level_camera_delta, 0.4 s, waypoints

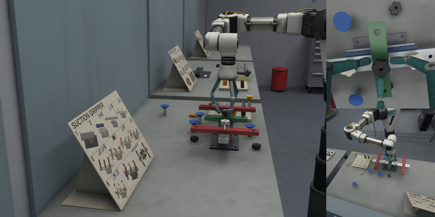R 266 463 1580, 0 100 0, -74 0 -68, 43, tips 0 -28 199, 25 14 200, -24 14 199. Base. Camera 603, 0 27 96, 100 0 0

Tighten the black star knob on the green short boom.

R500500500500524500482t500506499i492496498m508496498 B500500500
